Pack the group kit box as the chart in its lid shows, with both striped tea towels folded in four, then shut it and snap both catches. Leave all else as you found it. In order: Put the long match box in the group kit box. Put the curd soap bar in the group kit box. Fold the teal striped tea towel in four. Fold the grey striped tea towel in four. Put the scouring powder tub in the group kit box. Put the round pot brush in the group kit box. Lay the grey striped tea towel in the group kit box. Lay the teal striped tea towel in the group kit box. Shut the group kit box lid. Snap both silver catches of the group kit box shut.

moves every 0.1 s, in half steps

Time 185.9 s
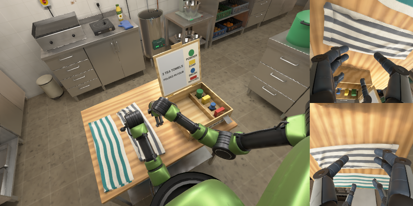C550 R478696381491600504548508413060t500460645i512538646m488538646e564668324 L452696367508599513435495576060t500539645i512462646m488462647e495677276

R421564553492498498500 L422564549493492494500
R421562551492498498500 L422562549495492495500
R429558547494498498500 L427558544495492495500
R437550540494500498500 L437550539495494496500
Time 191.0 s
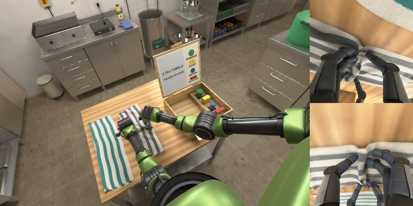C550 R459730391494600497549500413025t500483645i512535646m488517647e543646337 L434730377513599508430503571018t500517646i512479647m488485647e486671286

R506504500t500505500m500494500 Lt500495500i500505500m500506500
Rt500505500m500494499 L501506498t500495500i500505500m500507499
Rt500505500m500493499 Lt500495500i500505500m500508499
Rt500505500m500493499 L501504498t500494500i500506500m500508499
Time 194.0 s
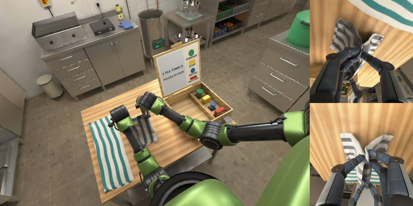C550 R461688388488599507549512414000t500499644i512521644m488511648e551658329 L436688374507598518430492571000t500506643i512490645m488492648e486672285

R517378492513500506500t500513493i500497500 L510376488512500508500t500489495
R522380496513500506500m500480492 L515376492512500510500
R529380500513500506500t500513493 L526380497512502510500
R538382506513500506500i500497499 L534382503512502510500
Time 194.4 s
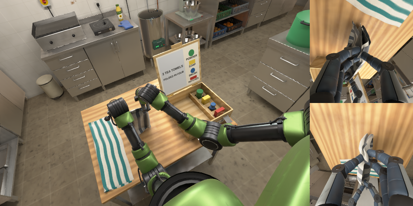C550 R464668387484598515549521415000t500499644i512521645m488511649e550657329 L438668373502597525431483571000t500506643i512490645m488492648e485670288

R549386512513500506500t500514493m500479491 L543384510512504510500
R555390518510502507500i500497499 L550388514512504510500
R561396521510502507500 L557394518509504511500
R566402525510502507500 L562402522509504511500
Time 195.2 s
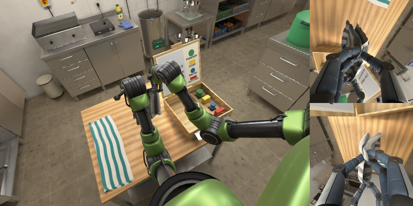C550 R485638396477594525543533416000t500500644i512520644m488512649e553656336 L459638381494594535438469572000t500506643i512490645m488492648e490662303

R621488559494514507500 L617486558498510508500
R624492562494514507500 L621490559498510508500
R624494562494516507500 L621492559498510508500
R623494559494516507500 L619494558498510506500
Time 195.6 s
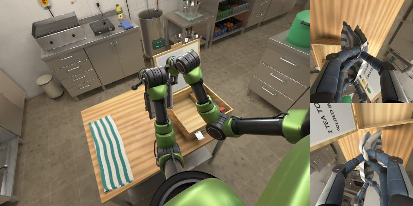C550 R505636407474594524535532412000t500500644i512520644m488512649e562659342 L479637392492594534444468576000t500506643i512490645m488492648e501659309

R621494559494516507500m500478491 L619492558498510506500
R621492559494514507500 L618494560498510506500
R620492561494514507500 L618492560498510506500
R619494558494514507500 L617494558498510506500
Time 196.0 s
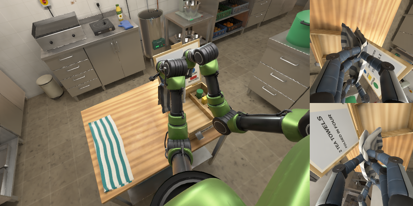C550 R525635417472593522526530408000t500500644i512520644m488512650e572660349 L499636403491594533450467580000t500506643i512490645m488493648e511655314

R610494553496514507500 L608492553500508506500
R595494545496512505500 L593494545500508506500
R572494533497508503500 L570494532501506504500
R548496522498506501500 L546496521
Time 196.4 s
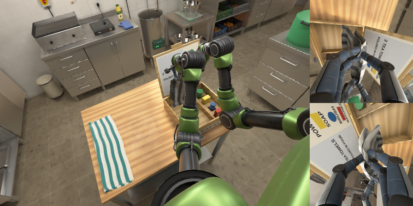C550 R542635426470593522518528406000t500500644i512520644m488512650e581660355 L516635412490594533455466582000t500506643i512490645m488493647e520650318

R526498509 L524498511500502500500
R510498503500502500500t500514493
L501496498
Rm500477490
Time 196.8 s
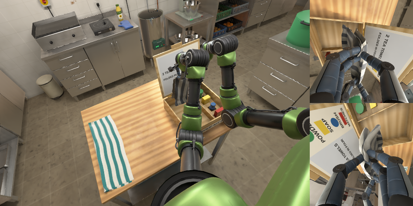C550 R545635428470593522516527405000t500501644i512520645m488513650e583660356 L519635413490594533456466583000t500506643i512490645m488493647e522649319

Ri500496499
Rm500476490
hold
Ri500495499
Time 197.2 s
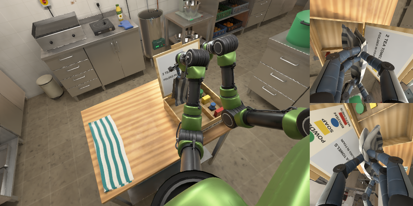C550 R546635428470593522516527405000t500501644i512520645m488513650e583660356 L519635413490594533456466583000t500506643i512490645m488493647e522648319

hold
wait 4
R501506498 L497506497
R500516500 L496516499
R499534502 L496534501
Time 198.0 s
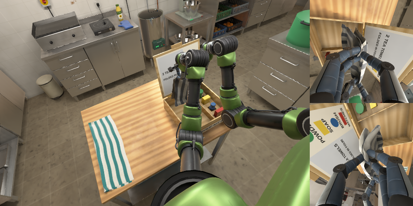C550 R545636428470593522516527405000t500501644i512520645m488513650e584661355 L519636414490594533456466583000t500506643i512490645m488493647e522649318

R496550505 L495548503
R498566508 L493564504
R495576511 L492572508501500502500
R493576519 L487574515
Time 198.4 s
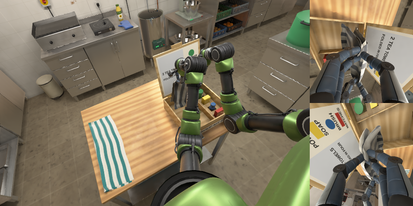C550 R545646429470593521517527405000t500501644i512520645m488513650e586665350 L518646415490594533456466583000t500506643i512490645m488493647e521653315

R489572526 L483568522
R483562537 L478558533
R477552544 L474550541
R474544549 L470544548
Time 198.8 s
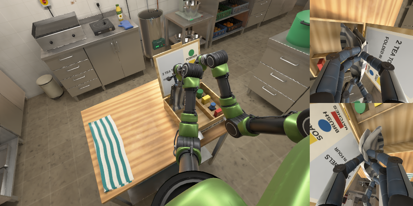C550 R542658435470593521517527405000t500501644i512520645m488513650e587667347 L515657421489594533456466583000t500506643i512490645m488493647e519655314

R474542549 L468542547
R477542545500500500500 L472544542501500498500
R482544536 L476546533499500498500
R490548522499500498500 L484550519497500497500
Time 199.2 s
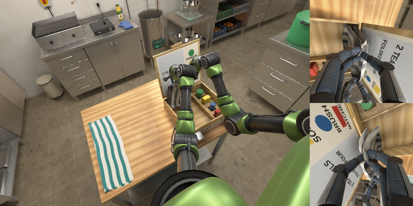C550 R538665443470593520517526405000t500501644i512520645m488513650e586666349 L511664429490594533456466583000t500506643i512490645m488493647e517652316

R498554506497500497500 L493554504495500496500
R507558490495500496500 L501558488495500496500
R513560477495500496500 L507560475495500496500
R518560466495502496500 L515560463494500498500
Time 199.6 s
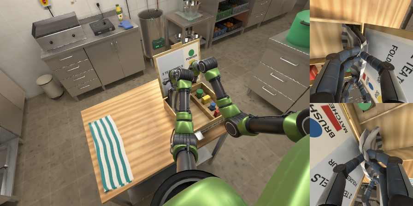C550 R538675443471594517518523404000t500501644i512520645m488513650e587668346 L511674429492595530455470584000t500506643i512490645m488493648e516654315

R524560457495502496500 L519560455494500498500
R526558451495500496500 L520560450492500498500
R529558450493500494500 L523560446493498496500
R529558448493500494500 L524558444493498496500
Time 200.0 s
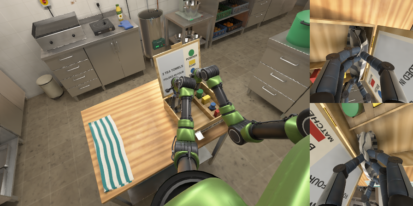C550 R542686436473595514518519403000t500501644i512520645m488513650e591673338 L515685421493596526455474585000t500506643i512490645m488493648e517659309

R530558446491500493500 L525560441491500495500
R533558443491500495500 L527558441491500495500
R533556443491500495500 L527558439491500495500
R533554443493500496500 L527556439491500495500
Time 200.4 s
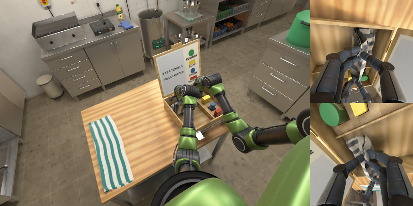C550 R547696426476597509518514403000t500501644i512520645m488513650e594677330 L520695412496598522454479586000t500506643i512489645m488493648e518665302

R531554442493500494500 L527558439491500495500
R531552442493502494500 L527554441491500495500
R530552444493502494500 L524554442493500496500
R529548448493502496500 L523548446492500498500
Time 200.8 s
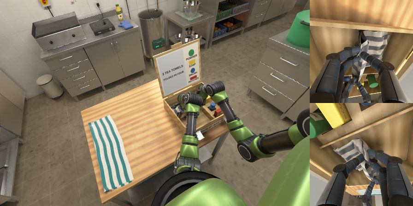C550 R552705417479598505518509402000t500501644i512520645m488513650e598680321 L525704403499599517453484587000t500506643i512489645m488493648e519669294

R528544452493502496500 L523546448492500498500
R526540453492502498500 L522542450492500498500
R525538455492502498500 L520542450
R525538455494504498500 L520540452495500496500
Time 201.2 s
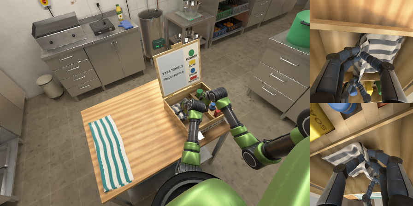C550 R556713409480598501517505402000t500501644i512520645m488513650e602681313 L529712395500599513453488588000t500506643i512489645m488493648e519673288

R525538455495504496500 L520540452495500496500
R525538455495504496500 L522540452495500496500
R525538455495504496500 L522540452494500498500
R524534459494502498500 L519536455494500498500
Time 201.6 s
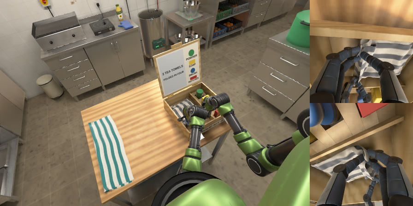C550 R560719401481598498515501401000t500501644i512520645m488513650e605682306 L533719387502599511453491588000t500506643i512489645m488493648e519675282

R520530464496502499500 L517530461
R516522471496502499500 L511524470496500499500
R512514480 L508516477
R507506490
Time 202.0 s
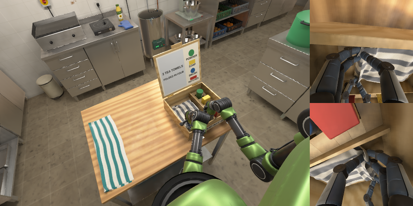C550 R563724396481598496514499401000t500501644i512519645m488513650e606683301 L536723382502600509453493588000t500506643i512489645m488493648e519677279

L501504490
R504502495m500475489
hold
hold
R501498498500500500500 L501498498500500500500
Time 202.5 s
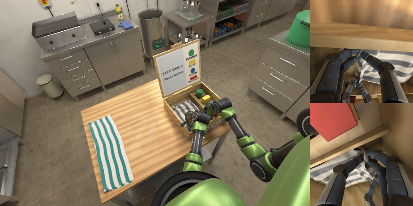C550 R563724396482598495514498401000t500501644i512519645m488513650e606683301 L536724382503600508453494588000t500506643i512489645m488493648e519677278

Ri500496498
hold
hold
hold
R499498498500500500500 L499498498
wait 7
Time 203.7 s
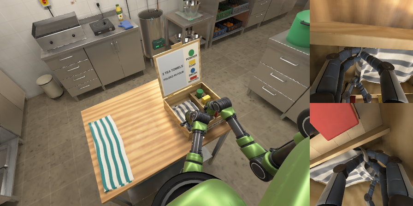C550 R563724396482598495514497401000t500501644i512519645m488513650e606683302 L536724382503600508453494588000t500506643i512489645m488493648e519677279

Rt500513492
R501498496t500507495i500497499m500481492 L499500496t500494497i500505498m500510495
R504500495502500499500t500491499i500501500m500496495 L498502493t500506500i500496500m500497498
R505500495t500478501i500504501m500508496 Lt500516502i500489501m500487499
Rt500478502i500505502m500512497 Lt500518502i500488501m500484499
Rt500481501i500506502m500514499 Li500491501m500486500
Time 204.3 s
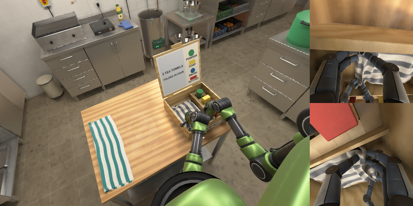C550 R563724396482598495514498401017t500483645i512519645m488517646e606683302 L536724381503600508453494588020t500519645i512481646m488483646e519677278

Rt500492501m500507500 Lm500493501
Ri500505501m500502500 Lt500501501m500497501
Li500498500
R502498494i500505501 Li500498501
L501496496
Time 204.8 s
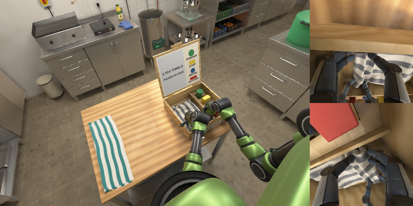C550 R564724396483598495513497401030t500476646i512522647m488523646e606683302 L536724382503600508453494588030t500524646i512477647m488477647e519677278

R502496494 L501494496498498499500i500498501m500499500
R502492494 L501492496t500500499i500498500
R501484496500498500500i500504500 L501484498499500498500
R501474496499496498500 L499474498499500498500
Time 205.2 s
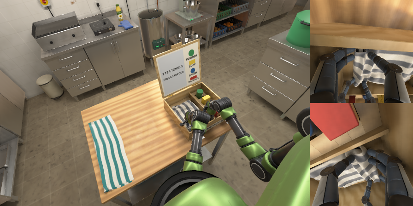C550 R564723396483598495514497401030t500476646i512523647m488523646e606683302 L536723382503600507453495588031t500524645i512476647m488477647e519677279

R499458498499494498500 L498458499497500497500
R498444499499494496500 L496446501496500499500
R495430503501494498500 L496430505i500500499m500501500
R494418507502494499500 L494418507502500501500i500501500
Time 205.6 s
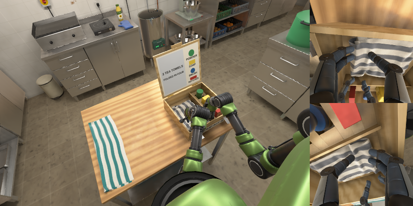C550 R563714397485599494517497402032t500475646i512526647m488523646e605682305 L535713382504600506453497588031t500524645i512476646m488477647e519676281

R489406509506496502500i500499500 L489408509506500502500
R483402508507498504500i500497500 L483404508507500504500i500501500
R465408500509496505500 L467408499507498504500
R445422489510494503500 L446420487507496504500
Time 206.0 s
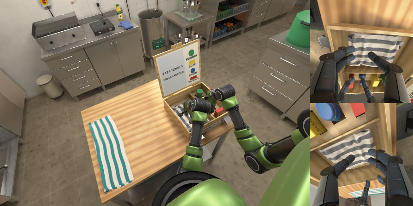C550 R560698398483599498519501402031t500475646i512524647m488523646e603682310 L532697383502600510452493588030t500524645i512477647m488477647e519674284

R414440472510490501500 L417440471506494502500
R390456457509486498500 L390458457506494500500
R369468447509482496500 L371470447504492499500
R360476442507482496500 L361476440504492499500
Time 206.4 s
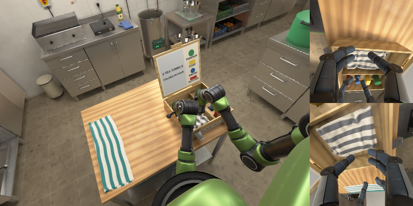C550 R541691392484599502528507404031t500475646i512523647m488523646e598681313 L513690377502599513449490585030t500524645i512477647m488477647e514677279

R357480439507482496500 L357478439502490499500
R355480439507482496500 L357480439503490497500
R356480437509482496500 L357480439503490497500
R357480439509482496500 L359482440504490499500
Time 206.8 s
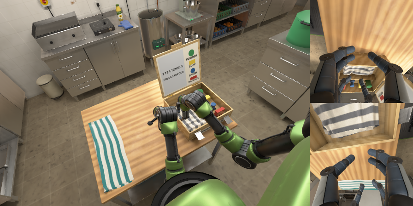C550 R516688381487599506538510408031t500475646i512523647m488523646e589679315 L488687367503599515444489582030t500524645i512477647m488477647e507679272

R369482443507482498500 L369482443504492499500
R383484449507484498500 L383484449504492499500
R409488460504488499500 L409486460
R437490472504492499500 L437490472502496501500
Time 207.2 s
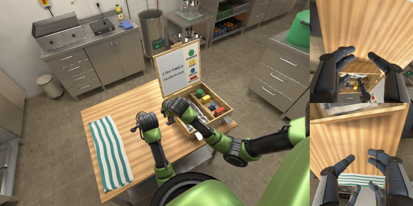C550 R497685373489599509546513412031t500475646i512523647m488523646e577676317 L469684358504598518440488579030t500524645i512477647m488477647e503680268

R465494484502494501500 L465494484
L486496492499498502500
hold
hold
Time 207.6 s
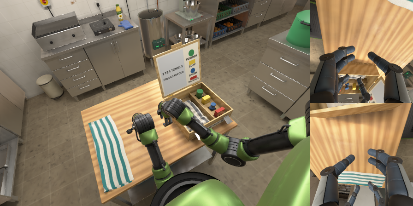C550 R493685372488599509548513413031t500475646i512523647m488523646e575675317 L466684357503598518440487579030t500524645i512477647m488477647e502680267

hold
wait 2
L504500501
R502498499
hold
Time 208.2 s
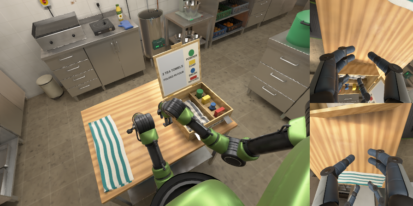C550 R493685372488599509548514413031t500475646i512523647m488523646e575675317 L466684357503598518440487579030t500524645i512477647m488477647e502680267

L502498499
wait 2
B500502500
B499509500
R501498498 B498521500
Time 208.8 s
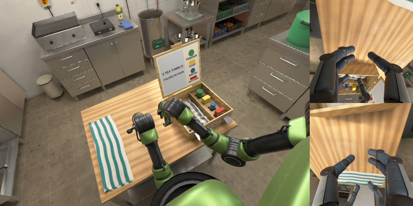C550 R493685372488599509548513413031t500475646i512523647m488523646e574675316 L465684357503598518440487579030t500524645i512477647m488477647e501680267

B497533499
B496544499
B495552500
B495558500
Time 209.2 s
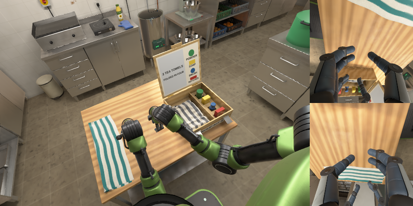C550 R478685362488599509548513413031t500475646i512523647m488523646e559675306 L451684347503598518440487579030t500524645i512477647m488477647e486680257

B495561499
B494561499
B494557499
B495552499
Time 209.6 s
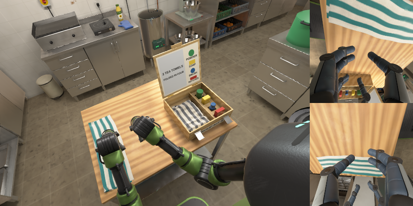C550 R457685348488599509548513413031t500475646i512523647m488523646e538675292 L429684333503598518440488579030t500524645i512477647m488477647e465680243

B496544500
B497534500
B498522500
B499511500
